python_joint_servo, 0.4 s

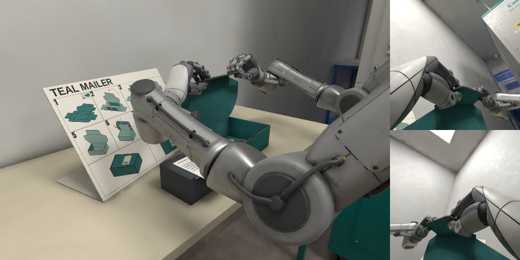R joints 27 12 26 79 116 -88 -57, 642 -191 256, 10 98 -19, 24 16 96, 0, tips 17 44 134, 24 59 135, 6 58 135, -12 55 131. L joints 31 12 -5 78 126 -65 -69, 650 -9 257, 1 -98 -19, -23 19 -96, 0, tips 17 -42 133, 24 -58 135, 6 -57 134, -12 -54 131. Torso joints 802. Base. Camera 252 580 372, 56 -75 -36, -81 -59 -1
right.servo_j([0.470, 0.208, 0.455, 1.383, 2.024, -1.535, -0.992])
right.gripper.move(0.000)
right.move_thumb(0.017, 0.044, 0.134)
right.move_index(0.024, 0.059, 0.135)
right.move_middle(0.006, 0.058, 0.135)
right.move_ring(-0.012, 0.055, 0.131)
left.servo_j([0.540, 0.214, -0.089, 1.359, 2.206, -1.127, -1.203])
left.gripper.move(0.000)
left.move_thumb(0.017, -0.042, 0.133)
left.move_index(0.024, -0.058, 0.135)
left.move_middle(0.006, -0.057, 0.134)
left.move_ring(-0.012, -0.054, 0.131)
torso.move(0.802)
base.move(0.000, 0.000, 0.000)

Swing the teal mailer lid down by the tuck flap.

right.servo_j([0.550, 0.222, 0.491, 1.208, 2.047, -1.769, -1.422])
right.move_thumb(0.018, 0.059, 0.129)
right.move_index(0.023, 0.049, 0.131)
right.move_middle(0.007, 0.054, 0.134)
right.move_ring(-0.011, 0.051, 0.130)
left.servo_j([0.607, 0.179, -0.025, 1.194, 2.198, -1.393, -1.616])
left.move_thumb(0.017, -0.054, 0.128)
left.move_index(0.023, -0.048, 0.131)
left.move_middle(0.006, -0.053, 0.133)
left.move_ring(-0.011, -0.051, 0.130)
